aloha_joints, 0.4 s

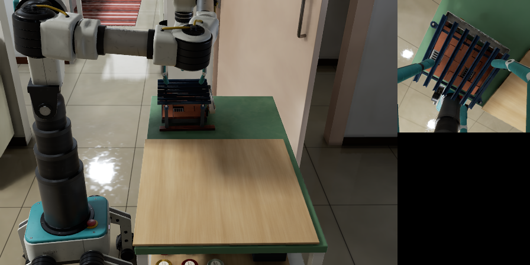R joints 89 14 -82 95 -94 96 -5, 451 88 160, 0 1 -100, -9 -100 -1, 122, tips 0 -69 199, 58 33 199, -58 33 199. Torso joints 309. Camera 264 -1342 840, 14 83 -53, 99 -16 2
[1.550, 0.251, -1.435, 1.657, -1.647, 1.682, -0.086, 0.70, 0.000, -0.069, 0.199, 0.058, 0.033, 0.199, -0.058, 0.033, 0.199, 0.309]

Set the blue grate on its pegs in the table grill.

[1.613, 0.242, -1.388, 1.642, -1.581, 1.742, -0.085, 0.98, 0.000, -0.097, 0.199, 0.081, 0.046, 0.199, -0.081, 0.047, 0.200, 0.309]
